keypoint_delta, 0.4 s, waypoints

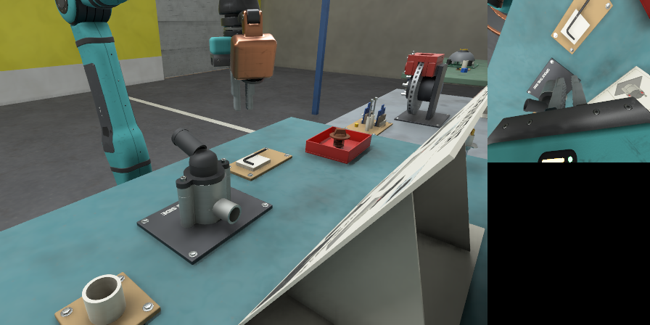R -2 144 588, 3 100 -3, 98 -2 22, 13. Camera 1165, 0 42 91, 100 0 0

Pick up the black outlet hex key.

R526510613508502519508498468
